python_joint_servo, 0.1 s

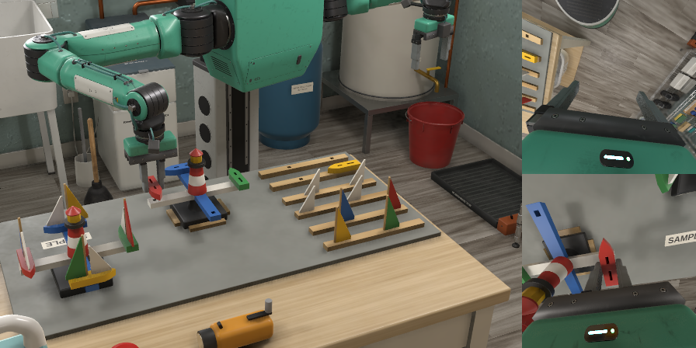R joints 91 100 -92 113 89 -89 -152, 390 -583 956, 0 0 -100, -25 -97 0, 26. L joints 105 58 -86 120 -75 100 -116, 471 260 1095, 0 1 -100, 0 100 1, 110. Torso joints 613. Base. Camera 1748 -1349 1833, -68 55 -48, 62 78 1
right.servo_j([1.594, 1.739, -1.610, 1.970, 1.561, -1.554, -2.656])
right.gripper.move(0.026)
left.servo_j([1.836, 1.011, -1.507, 2.099, -1.303, 1.751, -2.026])
left.gripper.move(0.110)
torso.move(0.613)
base.move(0.000, 0.000, 0.000)

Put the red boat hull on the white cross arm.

right.servo_j([1.591, 1.737, -1.610, 1.964, 1.563, -1.553, -2.665])
right.gripper.move(0.000)
